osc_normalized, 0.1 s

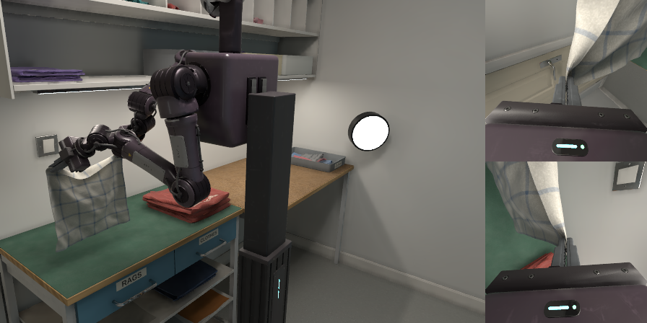R 502 101 1147, 74 -3 -68, 67 -3 74, 2. L 515 349 1145, 75 37 -55, -61 6 -79, 2. Base. Camera -640 939 1517, 54 -80 -28, -82 -57 3

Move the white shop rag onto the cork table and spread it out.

[0.009, -0.036, 0.009, 0.001, -0.023, -0.002, 0.97, 0.003, -0.030, 0.008, -0.016, -0.031, -0.024, 0.98, 0.000, 0.000, 0.000]
